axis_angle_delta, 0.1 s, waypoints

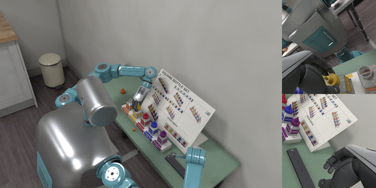R 440 -341 153, 0 0 -100, 92 39 -1, 25, tips 15 27 124, 24 67 125, 6 66 125. L 476 128 106, 0 -2 -100, 92 38 -1, 25, tips 16 -26 124, 24 -65 126, 6 -66 125. Base. Camera -148 -657 1092, 47 58 -66, 81 -59 6

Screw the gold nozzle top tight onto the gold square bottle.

right position: 0.0 0.0 -0.1; rotation: 0.88 0.44 0.19 0.1; gripper: 2.5; thumb: 0.0 0.0 0.0; index: 0.0 0.0 0.0; middle: 0.0 0.0 0.0
left position: 0.0 0.0 0.0; rotation: 0.04 -0.02 -1.00 21.6; gripper: 1.0; thumb: 0.1 -2.4 -0.8; index: -0.2 1.4 -0.4; middle: 0.0 1.1 -0.4
base: 0.0 0.0 0.0
